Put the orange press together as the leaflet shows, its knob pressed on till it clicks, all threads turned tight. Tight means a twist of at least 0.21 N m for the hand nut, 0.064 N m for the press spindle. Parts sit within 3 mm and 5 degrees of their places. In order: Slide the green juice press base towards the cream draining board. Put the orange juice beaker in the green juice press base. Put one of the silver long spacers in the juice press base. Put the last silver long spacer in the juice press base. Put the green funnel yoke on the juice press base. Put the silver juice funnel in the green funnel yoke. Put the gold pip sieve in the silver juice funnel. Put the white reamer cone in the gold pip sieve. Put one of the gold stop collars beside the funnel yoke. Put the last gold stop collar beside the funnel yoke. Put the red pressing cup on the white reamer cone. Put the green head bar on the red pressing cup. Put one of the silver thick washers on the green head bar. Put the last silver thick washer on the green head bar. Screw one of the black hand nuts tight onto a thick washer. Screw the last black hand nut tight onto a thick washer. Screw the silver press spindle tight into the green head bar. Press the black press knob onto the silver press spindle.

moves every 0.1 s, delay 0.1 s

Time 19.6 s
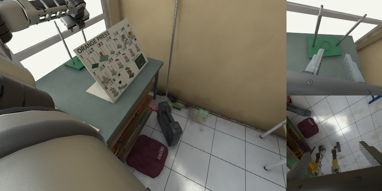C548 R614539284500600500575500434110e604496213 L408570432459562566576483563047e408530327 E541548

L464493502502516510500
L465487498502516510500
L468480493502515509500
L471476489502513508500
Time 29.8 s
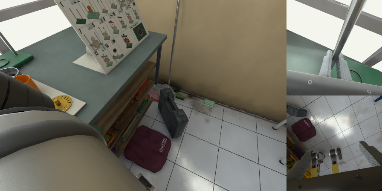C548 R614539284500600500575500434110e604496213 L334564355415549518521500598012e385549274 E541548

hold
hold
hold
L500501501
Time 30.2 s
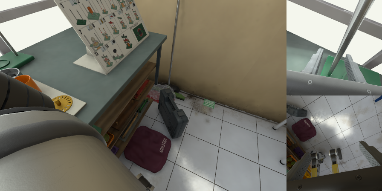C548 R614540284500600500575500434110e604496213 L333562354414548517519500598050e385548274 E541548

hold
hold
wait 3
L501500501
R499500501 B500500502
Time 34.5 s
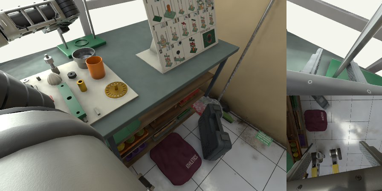C548 R611539289500600499578500437110e602496219 L398561406428547551558500582052e398535317 E541548

L523501510500502500500 B500500525
L523501510500502500500 B500500525
L523501510500502500500 B500500525
L523501509500502500500 B500500525
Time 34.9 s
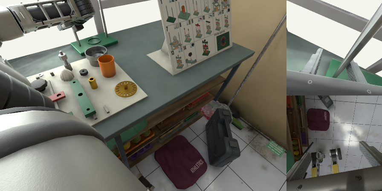C548 R611539289500600499578500437110e602496219 L412561412432547556563500577052e405531324 E541548

L523501509500503500500e515494512 B500500525
L523501508500503500500e516492511 B500500525
L523501508500502500500e517492512 B500500524
L523501507500502500500e517492511 B500500524
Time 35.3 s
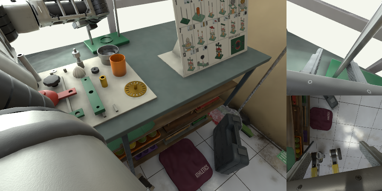C548 R611540289500600500578500437110e602496219 L426562418436547561569500572052e413528331 E541548

L524501507500503500500 B500500524
R499499499 L524501506500503500500 B500500524
L523501506500502500500 B500500523
R500499498 L523501505499502500500 B500500523
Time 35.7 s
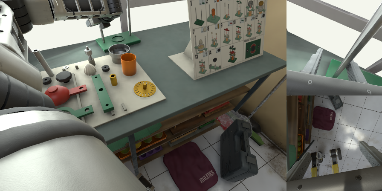C548 R611539289500600500578500437110e602496219 L441561422441547566574500567052e421525336 E541548

L524501505500502500500 B500500523
L523501505500503500500 B500500522
R500499499 L523501504500503500500 B500500521
R500499498 L523501504500503500500 B500500521
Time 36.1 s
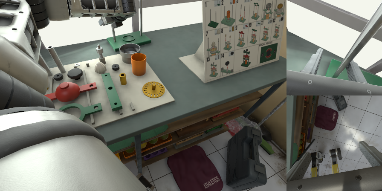C548 R611539289500600500578500437110e602496218 L455561425445547569578500562051e431524340 E541548

R500499498501501500500 L523501503500502500500 B500500521
L523501503500502500500e520495505 B500500520
R500499499 L523501502499503500500 B500500519
R500500499 L523501502499503500500 B500500518
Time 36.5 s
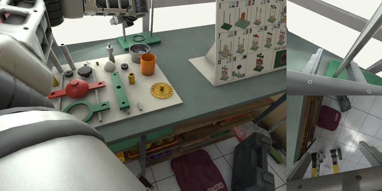C548 R612539288500600500577500436110e603496218 L468561427450547572582500557051e440522343 E541548

R500500499 L523501502500503500500 B500500518
R500500499 L523501501500503500500 B500500517
R500500498 L522501501500503500500 B500500516
R501499498500501500500 L522501501500503500500 B500500516
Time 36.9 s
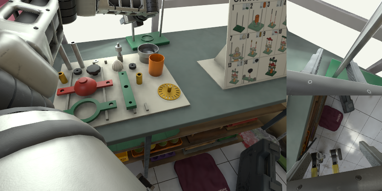C548 R612539288500600500577500436110e603496217 L479561428454547575585500553051e448522344 E541548

L522501500500503500500 B500500515
R500500499 L522501500500503500500 B500500514
R500500498 L522500500500503500500 B500500513
R501500498 L521499500500503500500 B500500513
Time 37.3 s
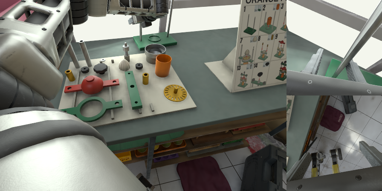C548 R612539287500600500577500436110e603496217 L489562428457547577587500549050e455522345 E541548

R501500498 L519500500500503500500 B500500512
R501500498 L518501500500503500500 B500500511
R501500498500501500500 L518500499500503500500 B500500509
R501500498 L517499499 B500500509
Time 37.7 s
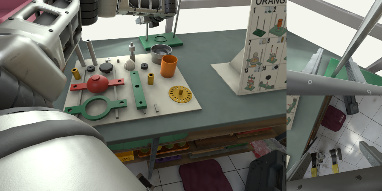C548 R613539286500600500577500436110e604496216 L498562428460547579589500545050e461523345 E541548

R501500498 L515500499500502499500 B500500508
L512500500500502500500 B500500507
R501500499 L511500499500502500500 B500500506
R501500499500501500500 L510500499 B500500506
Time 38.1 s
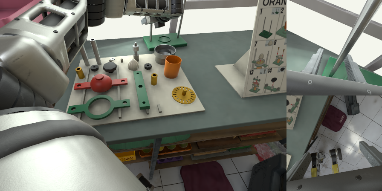C548 R613539286500600500576500435110e604496215 L504562428463547580591500542050e465523345 E541548

R501500498 L509500499500501500500 B500500505
R501500498 L508500500500502500500 B500500503
R501500498 L506500500 B500500502
R501500498 L505500499
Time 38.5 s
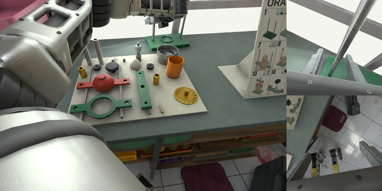C548 R613539285500600500575500434110e604496214 L508562428465548581592500540050e468523344 E541548

R501500498 L504500499
R501500498500501500500 L503500500
L502500500500501500500
L502500500
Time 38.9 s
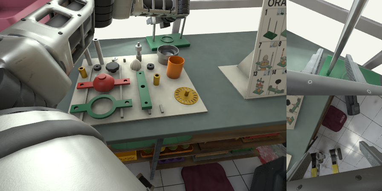C548 R614539284500600500575500434110e604497214 L510562427465548581592500540050e469524344 E541548

hold
hold
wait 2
R500499500
R500496500e500496500 Le500498500
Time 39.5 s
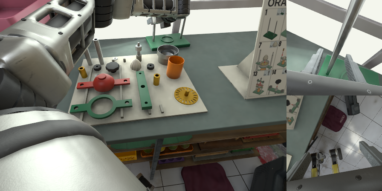C548 R614539284500600500575500434110e604497214 L510562427466548581592500539050e469524344 E541548

R500494500e500493500
R500492500e500492500 L500501500e501496500
R500491500e500491500 Le501495500
R500488500e500488500 Le502494500
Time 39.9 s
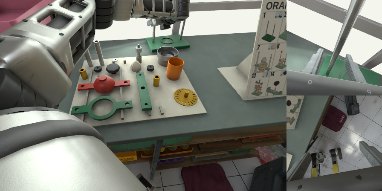C548 R614539284500600500575500434110e604496214 L510565427466548581592500539050e470524344 E541548

R500486500e500486500 Le502493500
R500485500e500484500 Le502492500
R500483500e500483500 Le503491500
R500482500e500482500 Le503491500
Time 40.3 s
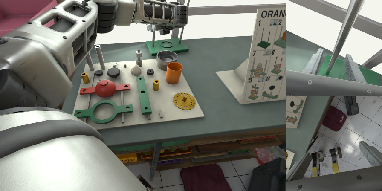C548 R614539284500600500575500434110e604495214 L510571427466548581592500539050e471527344 E541548

R500481500e500481500 Le503491500
R500480500e500480500 Le504491499
R500478500e500480500 Le504490499
R500478500e500480500 Le505490499
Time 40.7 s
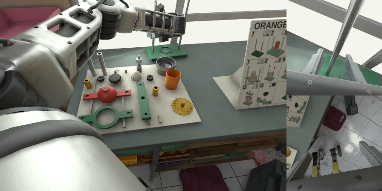C548 R614538284500600500575500434110e604496214 L510578427466548581592500539050e472532344 E541548

R500478500e500479500 Le505491499
R500478500e500478500 Le505491498
R500478500e500478500 Le506490498
R500479500e500479500 Le506490497
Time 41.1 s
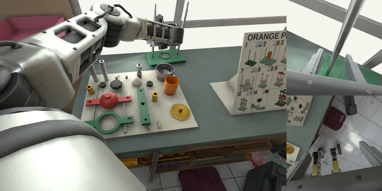C548 R614538284500600500575500434110e604496214 L511588427466548581592500539050e474537344 E541548

R500480500e500479500 Le506491497
R500480500e500479500 Le507492497
R500481500e500480500 Le507492496
R500483500e501481499 Le507493496
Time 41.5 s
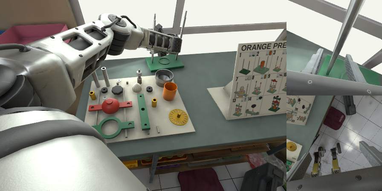C548 R614538284500600500575500434110e604496214 L511597427466548581592500539050e477542342 E541548

R500485500e501482499 Le508493495
R500486500e501485499 Le507495496
R500488500e500488500 Le505496496
R500490500e500490500 L500499500e504497497
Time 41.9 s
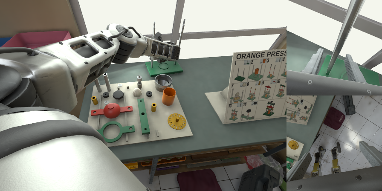C548 R614539284500600500575500434110e604497214 L511605427466548581592500539050e480547340 E541548

R500491500e500491500 Le503497497
R500494500e500494500
R500497500e500497500
hold
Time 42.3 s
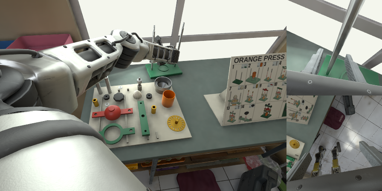C548 R614539284500600500575500434110e604497214 L511609427466548581592499539050e482550339 E541548

R500499500
hold
hold
L499498501497502499492
L499498501495504498482
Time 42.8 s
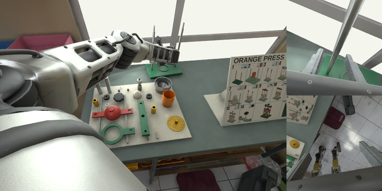C548 R614539284500600500575500434110e604497213 L510609427467549581593500538044e481549339 E541548

L500497500493505498500
L501497500492505498500
L500498500493505498500
L500498500495504498500
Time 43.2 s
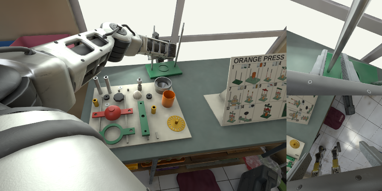C548 R614539284500600500575500434110e604497214 L510608427475558577595501531032e475545342 E541548

hold
hold
hold
L500501500500500500468
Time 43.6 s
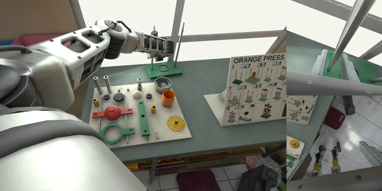C548 R614539284500600500575500434110e604497214 L510607428476560576596500529032e473545343 E541548

hold
L500500500
hold
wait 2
L493500498
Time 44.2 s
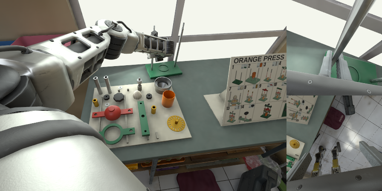C548 R614539284500600500575500434110e604497214 L510608428476560576596500529012e474545343 E541548

L487500496
L476500493
L465500490500499500500
R497498499 L456500488
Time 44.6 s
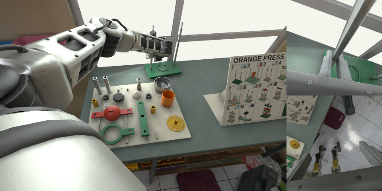C548 R614539284500600500575500434110e604496213 L508607426478560577596500527012e468543343 E541548

L451500488
L447500488498498505500
L444499489
L443498491499496507500
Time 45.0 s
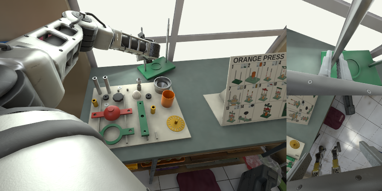C548 R614539284500600500575500434110e603496213 L496608422484561578597494524013e451540344 E541548

L444498493e468491495
R498498497 L446497494501496505500
L447496494
R498498498 L447495494
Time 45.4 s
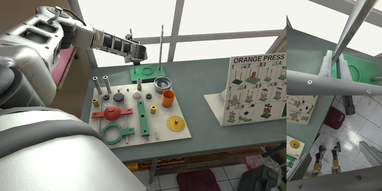C548 R614539284500600500575500434110e604496213 L481609418484562577597497523012e438537342 E541548

L448494495
L450493495
L452493495503498501500
L452492495
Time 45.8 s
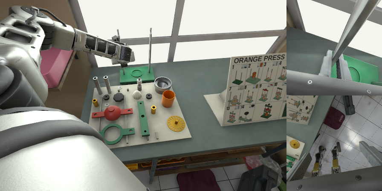C548 R614539284500600500575500434110e604496213 L465609416481562576597500524012e426536338 E541548

L454492494
L454492494
L455491494502498501500
L454491495
